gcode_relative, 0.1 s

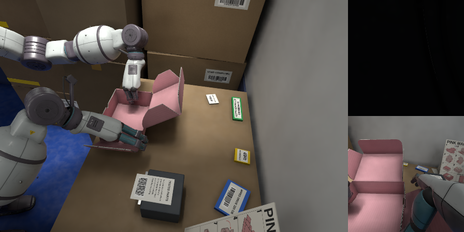R 729 -79 823, 17 35 -92, 88 -48 -2, 119, tips 22 -45 130, 30 160 130, 6 160 131. L 788 138 776, 1 0 -100, 13 99 0, 1, tips 22 -38 153, 26 -63 152, 9 -56 73. Base. Camera 808 -544 1415, 16 66 -74, 98 -18 5

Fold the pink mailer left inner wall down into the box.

T2 G91 G1 X-0.1 Y0.0 Z-1.9 A0.0 B0.0 C0.0 S0.0
